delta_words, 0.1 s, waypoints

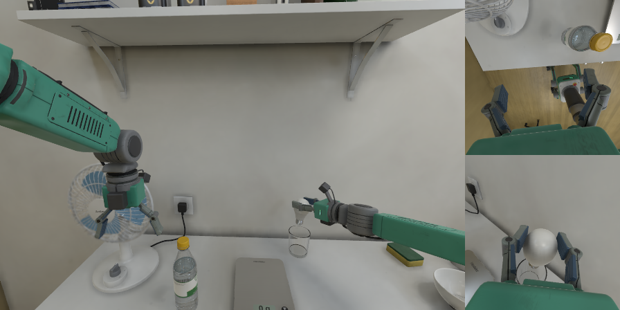R 255 347 698, -50 18 84, 86 0 51, 51. L -246 299 432, 0 100 0, 100 0 8, 116. Base. Camera 558, 0 23 97, 100 0 0

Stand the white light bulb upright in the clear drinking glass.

R right 1 down 48 near 4 close 6 L right 0 tipaway 0 B500500500
